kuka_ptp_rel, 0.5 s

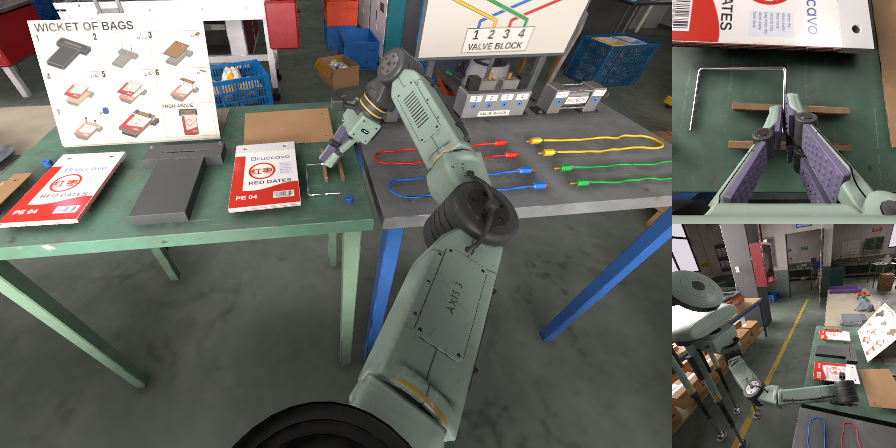R joints 43 90 -72 53 113 -95 101, 874 -66 28, 4 58 -82, 100 3 7, 2. Torso joints 567. Base. Camera 237 -9 449, 70 -8 -71, -11 -99 0

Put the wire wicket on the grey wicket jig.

PTP_REL {A1 -15.62, A2 4.68, A3 -2.59, A4 -30.30, A5 -0.03, A6 -13.78, A7 -6.87}
GRIP(0.0)
